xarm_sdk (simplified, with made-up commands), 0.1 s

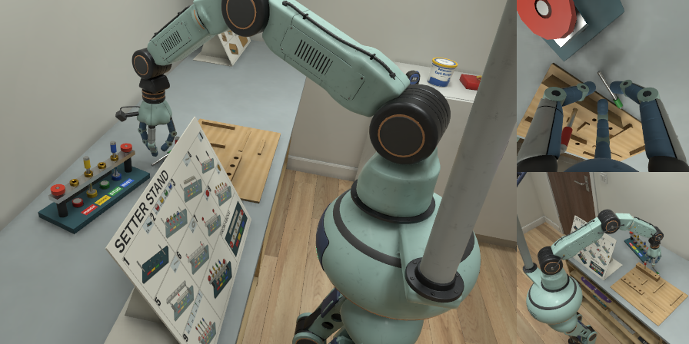R 583 -239 55, -1 0 -100, 17 -99 -1, 25, tips 0 -21 146, 18 10 146, -18 10 147. Base. Camera 172 728 688, 10 -83 -56, -98 -18 10
arm.set_servo_cartesian([582.8, -239.2, 54.7, -179.7, 0.6, 9.8])
arm.set_gripper_position(152)
arm.move_thumb(0.0, -21.0, 146.2)
arm.move_index(18.0, 10.4, 146.4)
arm.move_middle(-17.8, 10.1, 146.5)
base.move(0.0, 0.0, 0.0)

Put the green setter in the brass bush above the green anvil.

arm.set_servo_cartesian([582.8, -239.1, 47.7, -179.6, 0.5, 9.7])
arm.set_gripper_position(154)
arm.move_thumb(0.0, -21.1, 146.2)
arm.move_index(18.1, 10.5, 146.4)
arm.move_middle(-18.5, 10.0, 146.0)
